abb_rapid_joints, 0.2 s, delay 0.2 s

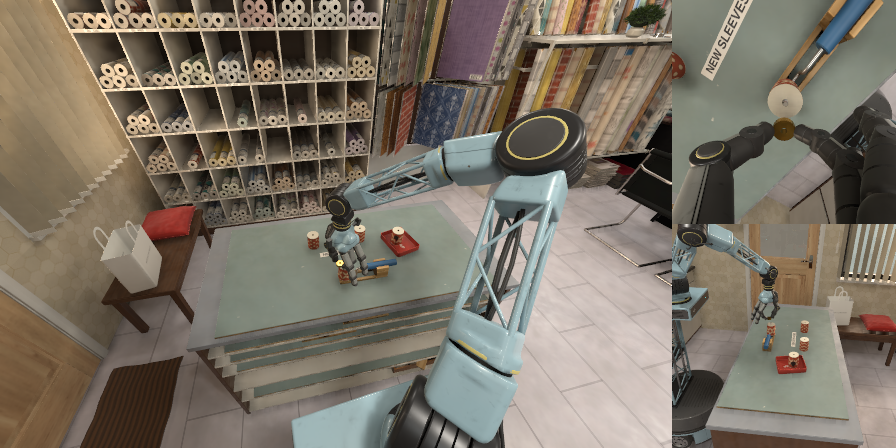R joints 52 47 68 119 -55 54 -163, 619 -2 984, 2 2 -100, -86 -50 -2, 24, tips 0 -25 175, 30 94 176, 0 22 178, -30 98 176. Torso joints 531. Base. Camera 22 179 1692, 74 -20 -65, -27 -96 0
MoveAbsJ [52.1,46.5,68.3,119.1,-55.2,54.1,-162.9], vmax, fine, tool0;
g_MoveTo 23.7;
Set_thumb [0.0,-24.6,175.3];
Set_index [30.3,94.4,176.1];
Set_middle [0.0,22.4,177.5];
Set_ring [-30.3,97.8,175.7];
Set_torso [531.1];
Set_base [0.0,0.0,0.0];

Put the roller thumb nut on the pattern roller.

MoveAbsJ [52.4,46.8,68.2,118.6,-55.8,54.3,-164.6], vmax, fine, tool0;
g_MoveTo 8.8;
Set_thumb [0.0,-15.5,172.4];
Set_index [30.3,94.0,176.3];
Set_middle [0.0,9.2,173.4];
Set_ring [-30.3,97.7,175.8];
